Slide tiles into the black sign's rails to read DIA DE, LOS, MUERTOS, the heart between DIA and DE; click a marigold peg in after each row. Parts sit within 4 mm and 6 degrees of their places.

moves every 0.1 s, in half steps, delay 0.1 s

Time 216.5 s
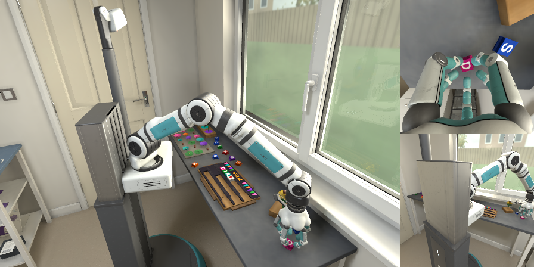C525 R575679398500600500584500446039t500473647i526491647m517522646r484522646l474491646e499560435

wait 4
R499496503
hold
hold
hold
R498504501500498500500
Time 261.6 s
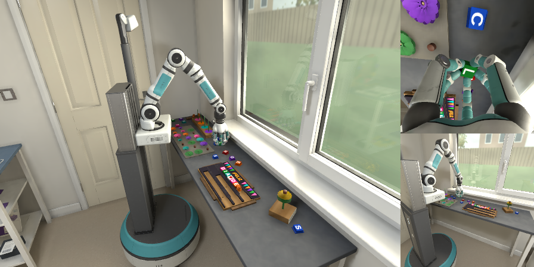C525 R526673587499600500588500453029t500479646i522493646m514519647r486518646l479493647e464530581

R507494375498494505500
R506500373497494503500
R506500373497494503500
R506500373497494503500
R506500373497494503500
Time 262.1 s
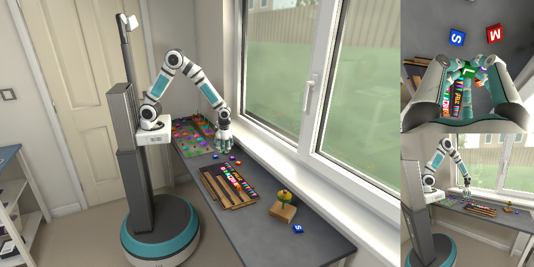C525 R528671554496600499591504458029t500479646i522493646m514519647r486518646l479493647e465531567

R506498373497494503500
R506500373497494503500
R506500373497494503500
R507500375499494503500t500504498m493491495r506495497
R507498375499492503500
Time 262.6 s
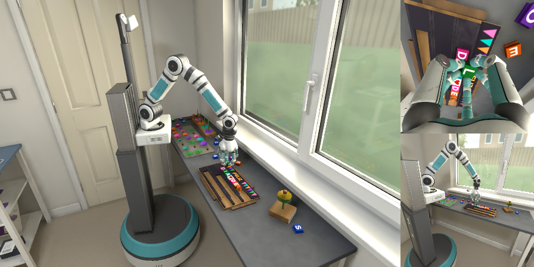C525 R529671518492600498593507464029t500479646i522493646m514519647r486518646l479493647e469537552

R507498375497492503500
R507498375497494503500
R507500375497494503500
R505502376
R505504380498496501500
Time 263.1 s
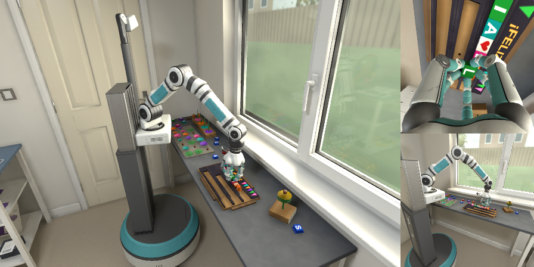C525 R531671483489599497595510470029t500479646i522493646m514519647r487519646l479493647e472549535

R505516397
R504528420
R502526454t500503499i491505496m492491494r506494496
R498516481
hold
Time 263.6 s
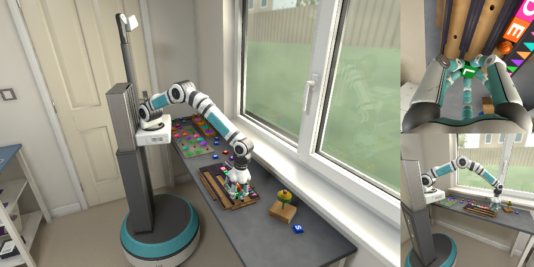C525 R532677458488599497595511471029t500479646i522493646m514519647r487519646l479493647e475565522

Rl510504495
hold
hold
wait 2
R498496505
Rr506495497
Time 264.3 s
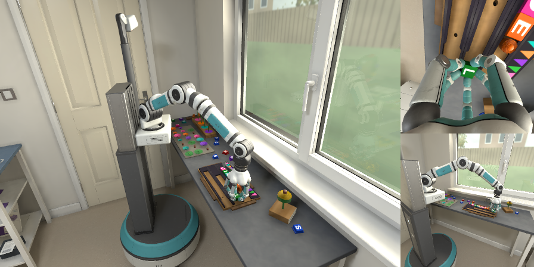C525 R532677458488599496595510471029t500479646i522493646m514519647r487518646l479493647e475566522

hold
hold
hold
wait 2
R498504501497498499500
R498510501495498498500m491491493
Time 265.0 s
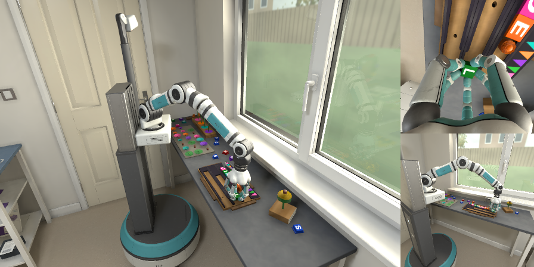C525 R532677458489599496595510471029t500479646i522493646m514519647r487518646l479493647e475566522

R499510503497498497500
R499508503
R500504500500500496500t500502499
R501502502501500493500i491505495m492490494
R499500503504500489500l509505495
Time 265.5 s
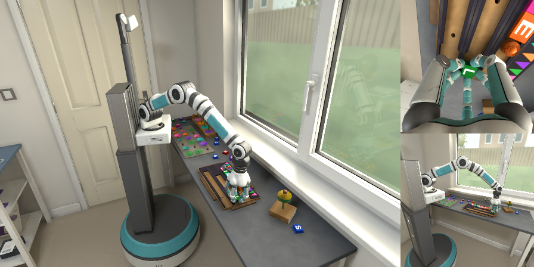C525 R533680458492599494596507472029t500479646i522493646m514519646r487518646l479493647e475566522

R496500502505500487500
R496502500503500488500i492505496
R496502500502500490500
hold
hold
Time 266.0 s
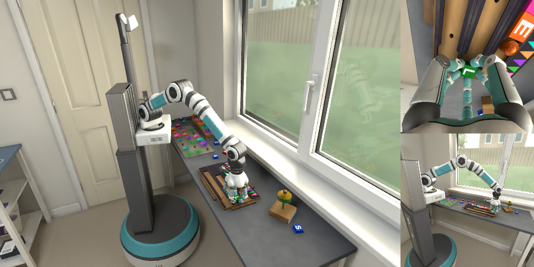C525 R533681458501600498596498473029t500479646i522493646m514519646r487519646l479493646e472563521

Rr506495496
hold
Ri493504497m494492496r505496497l507504497
R497498503t500501500i498501499m498497499r502499500l502501499
Rt500499500i501500500m500501500r500500501l499500500
hold
Rt500498500i501500500m501501500r500501500l498499500
